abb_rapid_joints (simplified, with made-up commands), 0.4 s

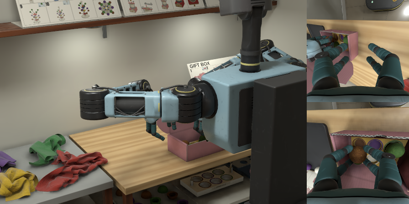R joints 100 26 -117 102 -91 81 163, 438 -133 82, 0 -27 -96, -2 96 -27, 22, tips 19 -18 131, 19 20 131, -19 20 131, -19 -19 130. L joints 93 60 -101 120 -76 57 144, 408 103 154, 0 -50 -87, 0 87 -50, 46, tips 18 31 131, 19 -31 131, -19 -31 131, -19 30 131. Torso joints 738. Base. Camera -972 952 827, 82 -47 -32, -51 -86 -3
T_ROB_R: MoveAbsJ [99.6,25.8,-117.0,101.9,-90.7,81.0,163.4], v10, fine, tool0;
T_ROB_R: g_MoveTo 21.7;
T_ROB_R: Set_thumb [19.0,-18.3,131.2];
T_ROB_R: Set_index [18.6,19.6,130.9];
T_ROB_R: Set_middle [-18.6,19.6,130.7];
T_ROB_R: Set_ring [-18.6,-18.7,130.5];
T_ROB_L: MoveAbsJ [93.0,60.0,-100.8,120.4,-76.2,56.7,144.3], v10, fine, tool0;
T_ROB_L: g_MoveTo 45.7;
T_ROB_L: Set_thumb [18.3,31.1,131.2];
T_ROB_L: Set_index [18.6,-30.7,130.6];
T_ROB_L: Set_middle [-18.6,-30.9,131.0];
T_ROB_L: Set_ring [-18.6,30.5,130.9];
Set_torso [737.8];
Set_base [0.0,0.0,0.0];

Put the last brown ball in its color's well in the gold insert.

T_ROB_R: MoveAbsJ [96.1,25.5,-121.0,100.0,-94.3,76.0,163.9], v150, fine, tool0;
T_ROB_R: g_MoveTo 8.2;
T_ROB_R: Set_thumb [19.0,-17.8,130.7];
T_ROB_R: Set_index [18.6,18.6,130.3];
T_ROB_R: Set_middle [-18.6,18.6,130.2];
T_ROB_R: Set_ring [-18.6,-18.2,130.0];
T_ROB_L: MoveAbsJ [93.0,60.0,-100.7,120.5,-76.1,56.8,144.3], v10, fine, tool0;
T_ROB_L: g_MoveTo 46.2;
T_ROB_L: Set_thumb [18.3,31.5,131.0];
T_ROB_L: Set_index [18.6,-31.1,130.6];
T_ROB_L: Set_middle [-18.6,-31.6,131.0];
T_ROB_L: Set_ring [-18.6,30.7,130.9];
